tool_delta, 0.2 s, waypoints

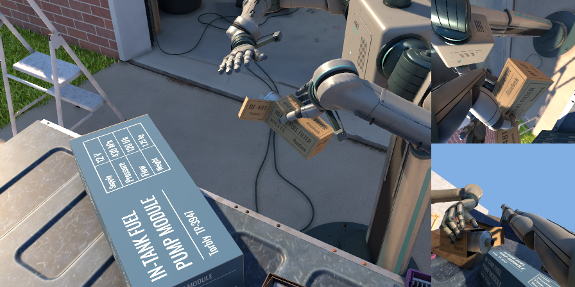R 60 639 937, 17 57 -81, -29 -75 -59, 25, tips 60 102 74, 27 138 94, 4 145 102, -17 137 98, -39 118 84. L 143 660 850, -65 67 35, -66 -27 -70, 59, tips 15 -10 122, 21 -84 123, 4 -84 123, -13 -83 119, -27 -80 106. Camera 948, -3 65 76, 100 5 0

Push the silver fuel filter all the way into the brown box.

R500500500500500500480t494483511i491456525m499451517r501469514l501487509 L500500500500500500485t499483497i500511500m500506499r500502500l500500500
